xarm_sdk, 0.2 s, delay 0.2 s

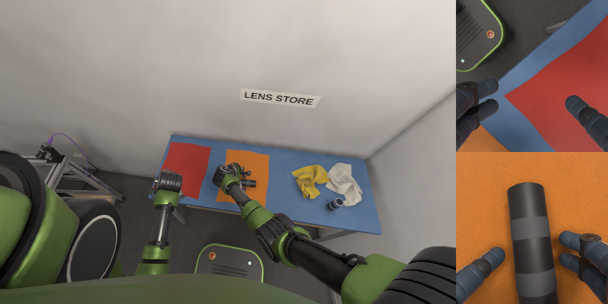R 494 -3 864, 1 -42 -91, -100 -1 0, 53, tips 0 -36 145, 12 35 146, -12 34 146. L 360 302 972, 0 0 -100, 70 71 0, 66, tips 0 42 145, 12 -41 146, -12 -41 146. Base. Camera 99 13 1818, 51 9 -86, 17 -99 0
right.set_servo_cartesian([494.3, -2.8, 864.1, -179.7, -24.9, -89.5])
right.set_gripper_position(357)
right.move_thumb(0.0, -35.6, 145.0)
right.move_index(11.5, 34.6, 146.3)
right.move_middle(-11.5, 34.3, 146.3)
left.set_servo_cartesian([359.7, 301.7, 972.3, -179.9, 0.1, 135.2])
left.set_gripper_position(445)
left.move_thumb(0.0, 42.1, 145.1)
left.move_index(11.5, -40.9, 146.3)
left.move_middle(-11.5, -41.0, 146.3)
base.move(0.0, 0.0, 0.0)

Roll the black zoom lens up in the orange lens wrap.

right.set_servo_cartesian([491.8, 9.8, 898.6, -179.6, -22.9, -89.5])
right.set_gripper_position(362)
right.move_thumb(0.0, -35.9, 145.1)
right.move_index(11.5, 35.0, 146.3)
right.move_middle(-11.5, 34.7, 146.3)
left.set_servo_cartesian([368.3, 269.1, 965.0, -179.8, 0.1, 128.3])
left.set_gripper_position(385)
left.move_thumb(0.0, 37.7, 145.1)
left.move_index(11.5, -36.9, 146.3)
left.move_middle(-11.5, -36.9, 146.3)
